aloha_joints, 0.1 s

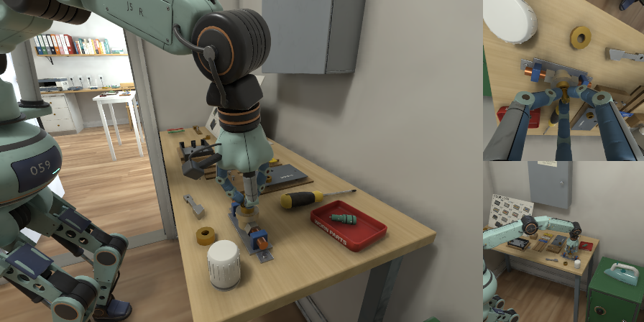R joints 23 65 41 17 68 -131, 623 -222 75, 6 21 -98, -19 96 20, 11, tips 0 -11 144, 13 8 146, -12 8 146. Torso joints 241. Camera 622 -576 296, -2 92 -38, 100 1 -3
[0.405, 1.130, 0.723, 0.304, 1.187, -2.282, 0.07, 0.000, -0.011, 0.144, 0.013, 0.008, 0.146, -0.012, 0.008, 0.146, 0.241]

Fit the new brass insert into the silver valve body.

[0.405, 1.116, 0.737, 0.303, 1.188, -2.290, 0.27, 0.000, -0.033, 0.146, 0.029, 0.017, 0.146, -0.029, 0.017, 0.146, 0.241]
